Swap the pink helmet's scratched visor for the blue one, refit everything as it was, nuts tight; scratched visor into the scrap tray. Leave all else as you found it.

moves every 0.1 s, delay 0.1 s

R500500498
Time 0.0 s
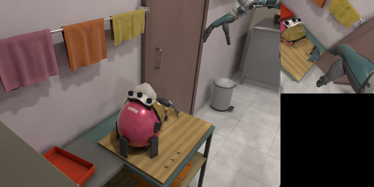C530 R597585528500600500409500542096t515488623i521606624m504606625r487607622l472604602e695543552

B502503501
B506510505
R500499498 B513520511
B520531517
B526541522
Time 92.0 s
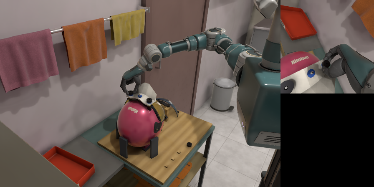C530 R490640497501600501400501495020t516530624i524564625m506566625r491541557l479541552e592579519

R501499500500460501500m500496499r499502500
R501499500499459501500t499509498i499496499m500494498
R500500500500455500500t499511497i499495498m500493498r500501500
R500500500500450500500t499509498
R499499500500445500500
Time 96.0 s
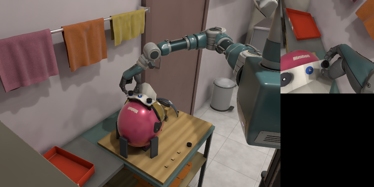C530 R490639497501600500400501494033t515523625i523571625m507571625r490541565l478540559e593579519

R499499498500544501500r500499501e486503499
R499500498500548500500
R499500498500553500500
R499498498500556500500
R500499498500557500500
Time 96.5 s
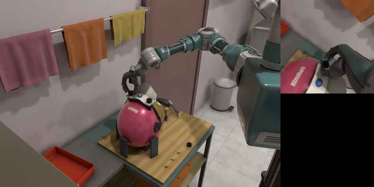C530 R490639497500600500428500570033t515523625i523571625m507571625r490540566l479539560e583578518

R500499499500549499500e457496485
R501500499500529499500
hold
hold
hold
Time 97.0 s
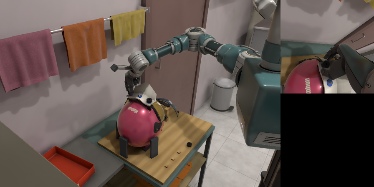C530 R489639497500600500476500597033t515523625i523571625m507571625r490540566l479539560e567577513

hold
hold
hold
R500499498
hold
hold
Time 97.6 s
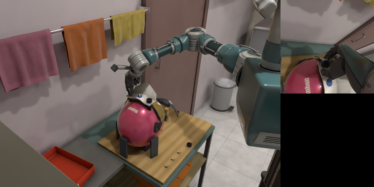C530 R489639497500600500476500597033t515523625i523571625m507571625r490540566l479539560e567577513

hold
R501502499t500505500i500495500m500495500
R501503499501499500500t500506500
Ri500495500m500495500
R501500498500498500500t501508498i500497499m499497499r500500499l500500499
R501500498500498500500t502517495i499494498m499493497r500500497l500500497
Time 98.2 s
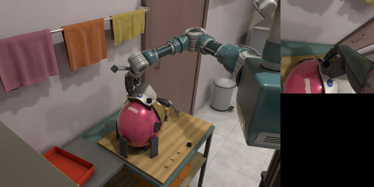C530 R489640497500600500475500597024t515528625i523566625m507567626r490540566l479539560e567578513

R501500498500494500500t501517494i499494497m499492496l501500497
R501500498500477500500t501518494i499492498m500489496r500500497
R502499499500457500500t501518494i499491498m500488496r500500497l501501497
R503499500500446500500t500519494r500500497e550500515
R503499500500444501500t500521493m500488496r500500497l500500498
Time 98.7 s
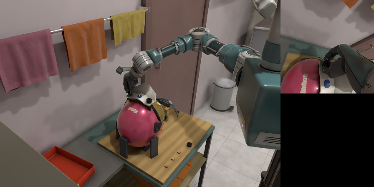C530 R489640496501600500446501584018t516531624i523563624m506566625r490540562l479539556e575578516

R502499499500448501500t499518494i499493498m500490497r500500497l500500498
R502499500500453501500t498514495i499495498m500492497l500500498
R501500500500457500500t498510497i500497499m500494498r500501498l500501498
R501500500500459501500t498508497i500498499m500495498
R501500500500460501500t497507498l500501499
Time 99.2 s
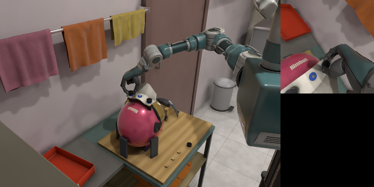C530 R490640496501600500401501511019t516531624i523563625m506566625r491540558l479540553e591579519

R501499501500461500500r499501499l500501499e496499499
R500499500500460500500t498511497i499496499m500493498
R499499500500459501500t498515495i499494498m500491497r499501499l500501499
R499499500500455500500i499495499r500502499
R499499500500451500500i499495499
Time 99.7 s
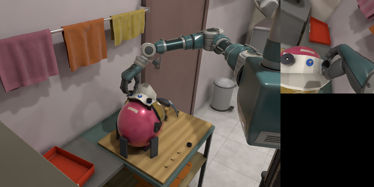C530 R490640497500600501417501444019t516530624i524563624m507565625r490542556l478541551e589580519

R499499500499446500500t498514496
R499499499500444500500
R499499498500443500500
R499499498500443499500t497512497i499496499m499493498e443498474
R499499499501442499500t497511497
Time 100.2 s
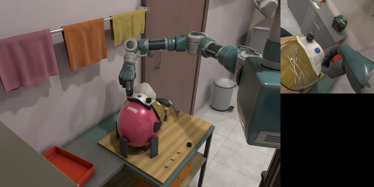C530 R490640498499600500496500400019t516531624i524563625m507566625r490543556l478542551e567583513

R499499500502442499500t497509497m500494498
R500500498501443499500t497508498i500497499e459495471
R500500498501443499500t497507498m500494498
R501499499501457499500t498506498
R501499499501478499500m499492497
